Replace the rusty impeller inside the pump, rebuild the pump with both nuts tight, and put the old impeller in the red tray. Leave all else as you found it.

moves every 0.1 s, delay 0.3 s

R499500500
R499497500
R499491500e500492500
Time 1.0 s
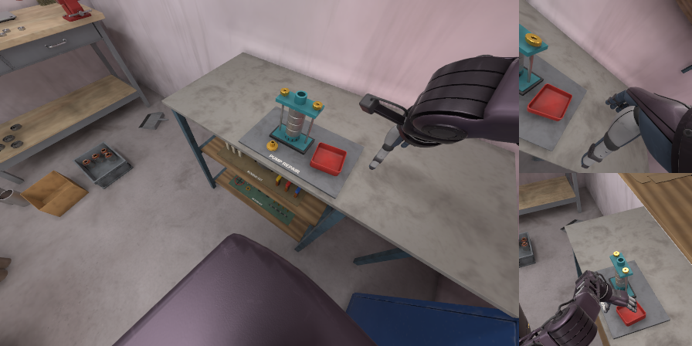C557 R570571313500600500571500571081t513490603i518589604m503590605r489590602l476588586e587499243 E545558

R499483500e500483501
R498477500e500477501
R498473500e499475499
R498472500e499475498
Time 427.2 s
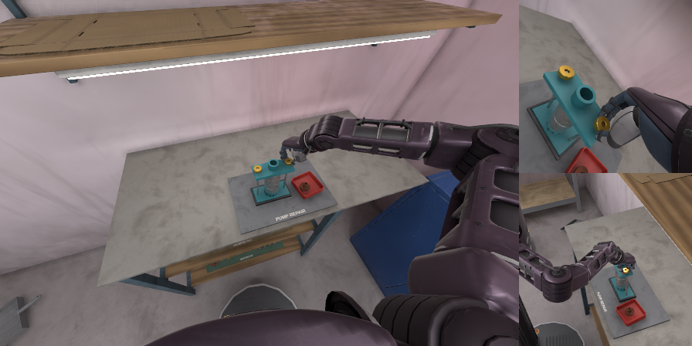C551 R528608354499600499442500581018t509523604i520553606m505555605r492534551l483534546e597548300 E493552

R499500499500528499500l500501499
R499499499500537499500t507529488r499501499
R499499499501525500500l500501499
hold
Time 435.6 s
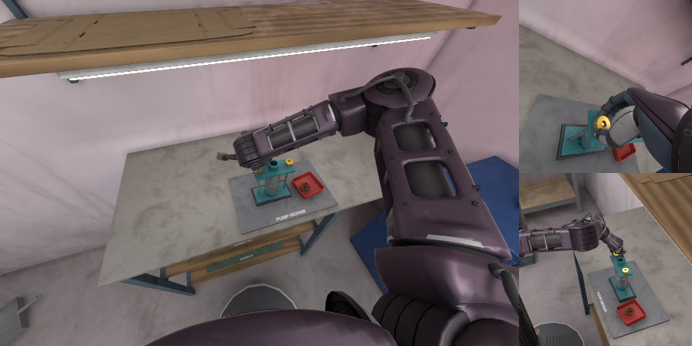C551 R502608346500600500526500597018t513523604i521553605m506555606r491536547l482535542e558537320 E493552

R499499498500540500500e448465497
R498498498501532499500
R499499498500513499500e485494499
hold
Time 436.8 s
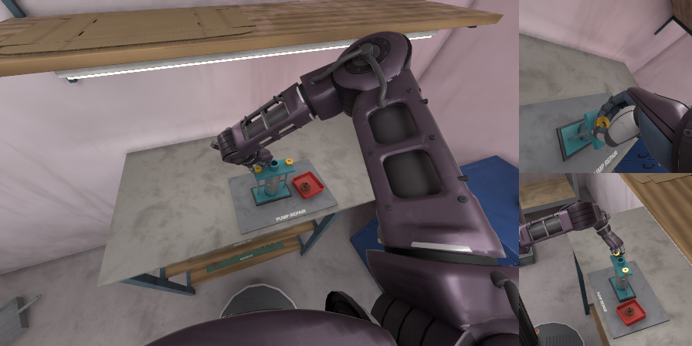C551 R502608345500600500561500579019t518524604i521553605m506557606r491536547l482535542e543526318 E493552

R499500500500476500500i499504501r500499504l501499505e515495498
R499500499500456500500i500500501l501499502
R500499498500446500500i500499500r501499503l500500501e552508497
R500499497500443501500t499500501l500500501e566525496
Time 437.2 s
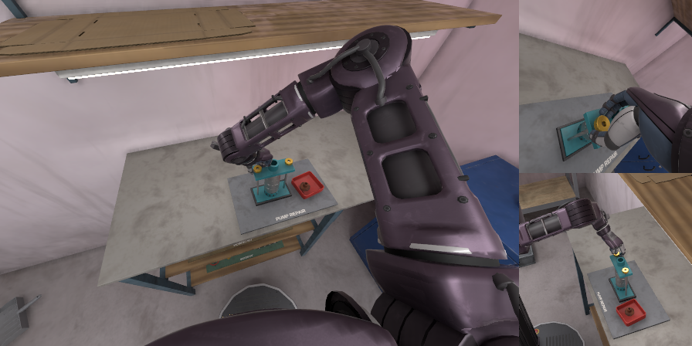C551 R502608346500600500558500581032t516517604i520561605m506562605r491535549l481534545e542524318 E493552

R500499499500443501500r500499503l500500502e565529492
R500499500500443500500l501499503e551523489
R499500500500449500500l500500501
R498500499500456501500l500500501
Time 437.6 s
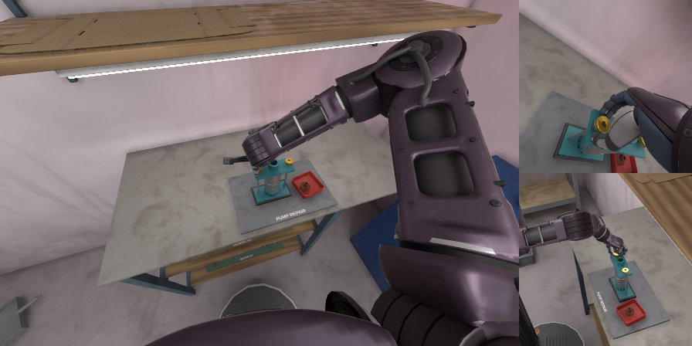C551 R502608346500600499492501600033t514516604i520562605m505562605r492534553l482533547e561527317 E493552

R498499499500463501500
R499498500501478501500
hold
hold
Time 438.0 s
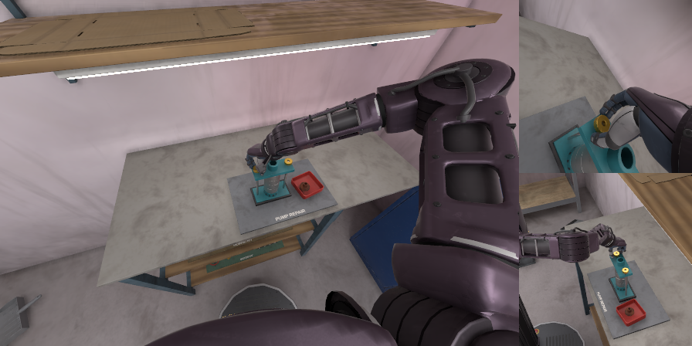C551 R501608345501600499427501569033t513517605i520562605m505562605r492533555l482533549e574531313 E493552

Rt500502499i500499500m500499500
Rt500506499i500495500m500496500
R498500499t500505500e504506500
R498500499500501500500i500495500m500496500e506509500
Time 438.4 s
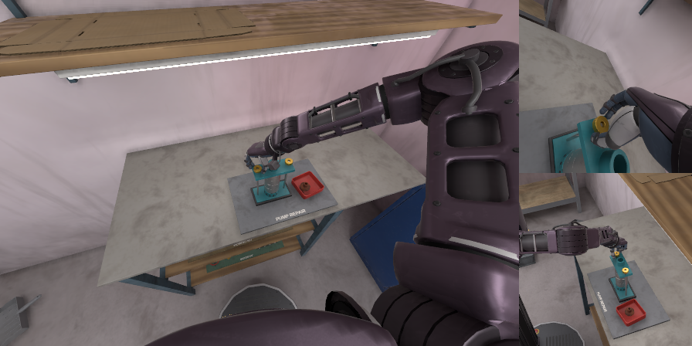C551 R502608346500600500416500554033t513517605i520562605m505562605r492533555l482533550e573527312 E493552

Rt500498500i500495500m500496500e506508500
R498499499i500495500m500496500
R498500499500501500500i500497500m500496500e504507500
Ri500501500m500495500e505509500
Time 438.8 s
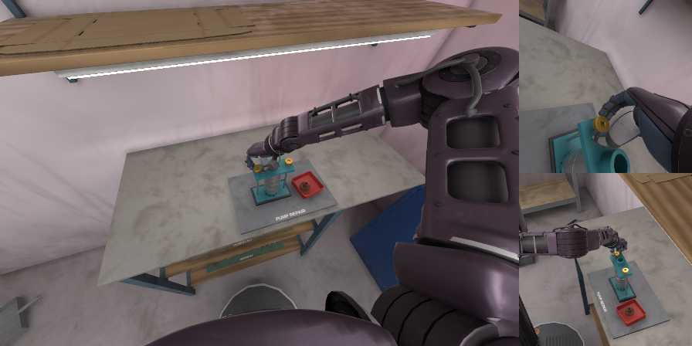C551 R502608346500600500416500554025t513520605i520557605m505558605r492533555l482533550e574529313 E493552

R499500499500504500500e506512500
R499500498500518499500t500506499i499496499m500498499e507520501
R499500498500534500500t501516497i499491498m499495497r500501498l501500498
R499498500501530501500t502521495i499489497m499491496r500500497
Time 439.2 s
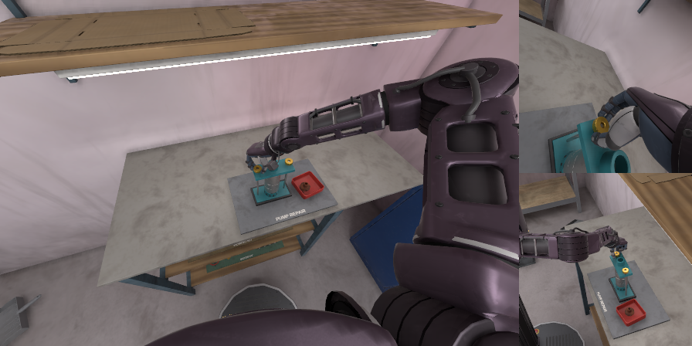C551 R501608346500600499417500555024t513517604i520554605m505553605r492533555l482533550e576532313 E493552

R499498500501514501500t503521494i498489497m499488495
Ri498491497r500500498l501500498
Rt505524492i498490496m500487494r500500498
R499499500500501499500t506528490i498488495m500486493r500500498l500500498
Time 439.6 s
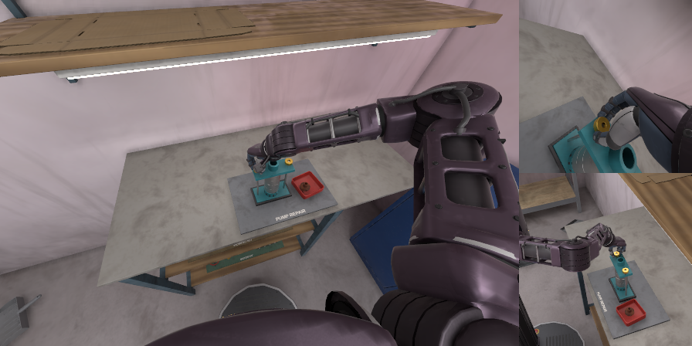C551 R501608346500600499440500580020t511520604i520551605m505554605r492534553l482533548e577539314 E493552

R499499499500516499500r500500498l500500498
R499499499500533500500r500500498
R499499499500530500500t507528489m498485493r500501498l500501498
R499499499501514500500
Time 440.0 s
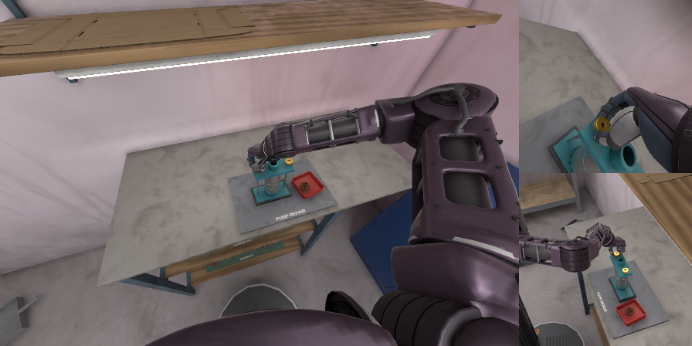C551 R501608346500600500442500582019t511520604i520551605m506553605r492533551l483533546e577539314 E493552

Rt513527490r500501499
hold
R500499500t513523492i497491496m500487494r500501499
Rt505510498i499496499m500494498
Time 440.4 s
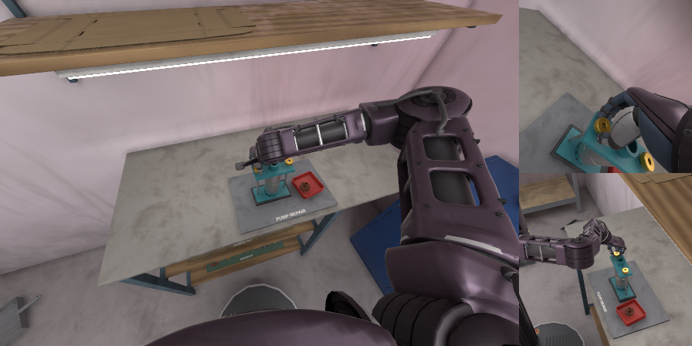C551 R501608346500600500473500596017t505522603i520549604m504554605r492534549l482534544e572542316 E493552

Rt499500500i500501500m500501500r500499500
Rt499498500i500503500m500503500r500499501
Rt500496500i500504500m500505500
Rt503488500i501516500m500514500r500500502l500499503
Rt506476500i502532499m501524500r500501504
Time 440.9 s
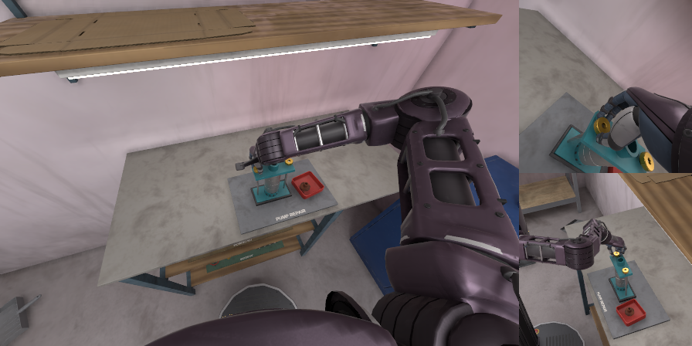C551 R501608346499600500473500596021t505520604i521551605m504555605r492534548l482534544e572542316 E493552

Rt506473499i499533499m501529500r500500504
Rt504481499i498521499l500500501
R499495498t502492499r500500502l500500501
R499489498t501498500l500500501
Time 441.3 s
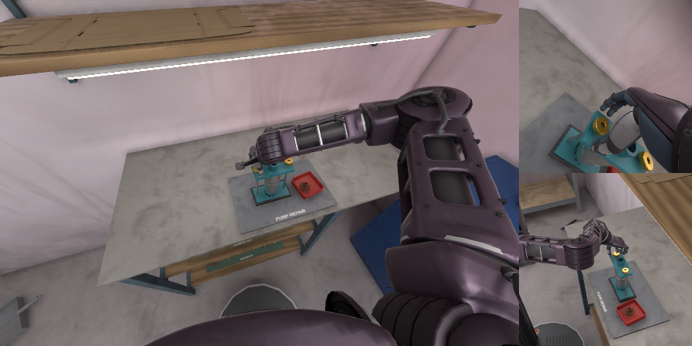C551 R501608346499600500473500596060t509502604i522576606m504574606r492534551l482533546e572541316 E493552

R499480499t501500500r500500502l500500501e502484497
R500471499l500500501
R511468494499502500500l501500503
R526470489500504500500
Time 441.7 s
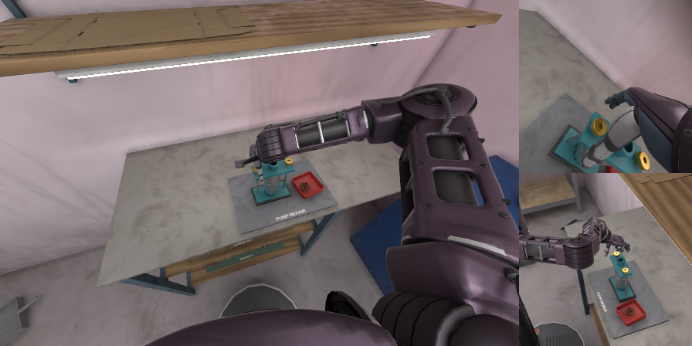C551 R501605346499600500473500596081t512489603i520588605m505589605r492534554l482533547e572540316 E493552

R539478486500506499500
R545484483500507499500
R543489483500506500500e538496471
R537491485500505500500
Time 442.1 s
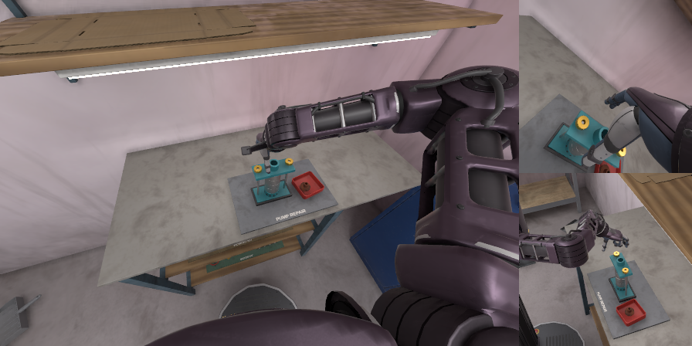C551 R509593343499600500476500597081t513489603i520588605m505589605r492534555l482533550e579533312 E493552

R527493489499504499500
R517496493499503499500
R507498497
R502499499
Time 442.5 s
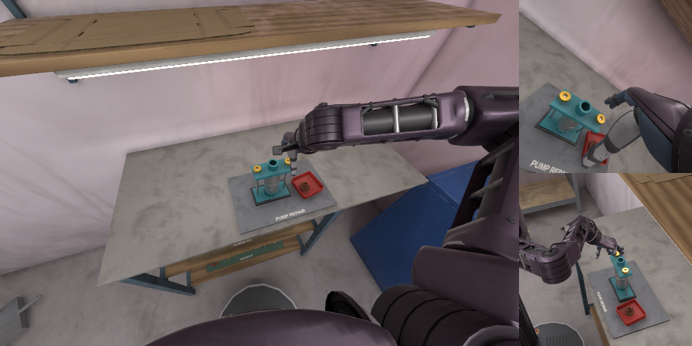C551 R526588338499600500485499599081t513489603i520588605m505589605r492534555l483533550e594531300 E493552

hold
hold
hold
hold
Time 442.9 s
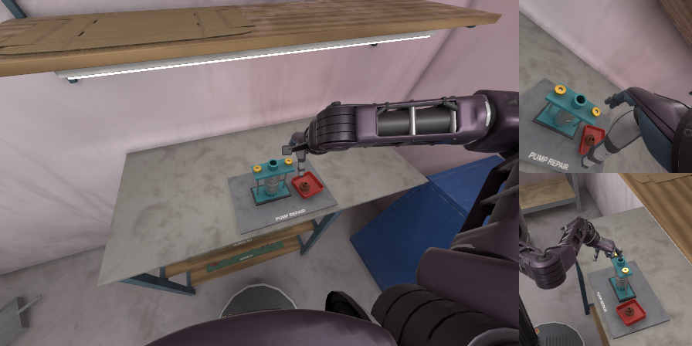C551 R529587336500600500486500599081t513489603i520588605m505589605r492534555l483533550e598532297 E493552

hold
hold
hold
hold
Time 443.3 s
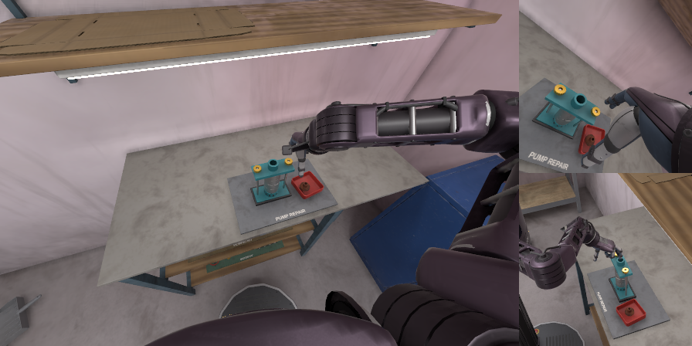C551 R529587336500600500486500599081t513489603i520588605m505589605r492534555l483533550e598532297 E493552

hold
hold
hold
hold
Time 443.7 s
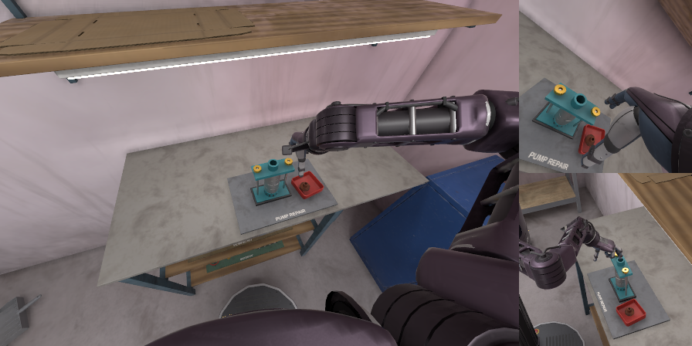C551 R529587336500600500486500599081t513489603i520588605m505589605r492534555l483533550e598532297 E493552

done
